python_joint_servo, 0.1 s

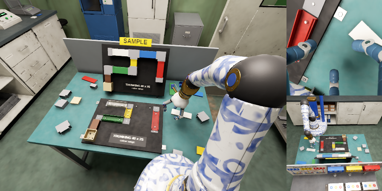R joints 10 19 10 119 14 43 81, 449 47 938, 0 22 -98, -2 -98 -22, 65, tips 0 -40 146, 35 20 146, -35 20 146. Torso joints 532. Base. Camera 17 161 1553, 65 8 -76, 12 -99 0
arm.servo_j([0.169, 0.335, 0.171, 2.074, 0.240, 0.749, 1.412])
arm.gripper.move(0.065)
arm.move_thumb(0.000, -0.040, 0.146)
arm.move_index(0.035, 0.020, 0.146)
arm.move_middle(-0.035, 0.020, 0.146)
torso.move(0.532)
base.move(0.000, 0.000, 0.000)

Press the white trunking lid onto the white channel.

arm.servo_j([0.168, 0.334, 0.171, 2.074, 0.240, 0.749, 1.413])
arm.move_thumb(0.000, -0.041, 0.146)
arm.move_index(0.034, 0.021, 0.146)
